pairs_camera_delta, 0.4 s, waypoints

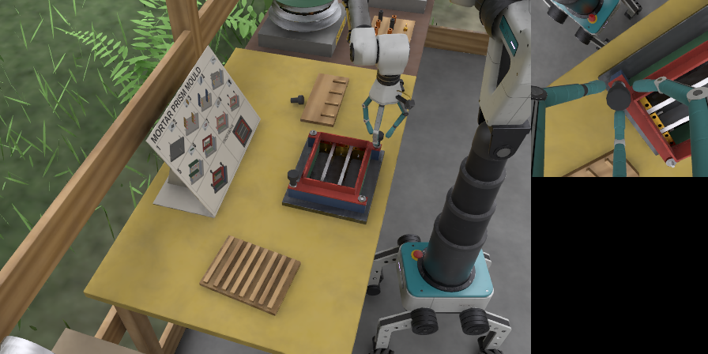R 324 -118 1514, 4 66 75, -99 13 -6, 41, tips 0 -27 199, 23 13 199, -23 14 199. Base. Camera 1166, -4 -67 -74

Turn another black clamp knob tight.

position x=+0 y=+0 z=+0 rotation rx=-2.6 ry=-41.6 rz=-46.7 grip=-3 thumb thumb_x=+0 thumb_y=+2 thumb_z=+0 index index_x=-2 index_y=-1 index_z=+0 middle middle_x=+2 middle_y=-1 middle_z=+0
